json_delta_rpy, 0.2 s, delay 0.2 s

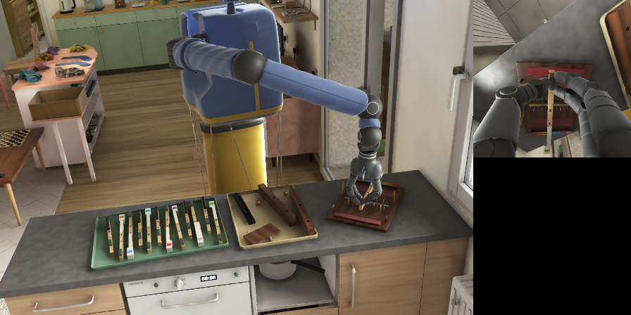R 797 254 121, -7 -3 -100, -69 -72 7, 4, tips 0 -14 176, 15 13 177, -15 13 178. Base. Camera 2220 -521 1131, -87 19 -45, 26 96 -8

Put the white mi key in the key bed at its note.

{"arm": {"position": {"x": -0.4, "y": 4.0, "z": -4.1}, "grip": 0.00}}
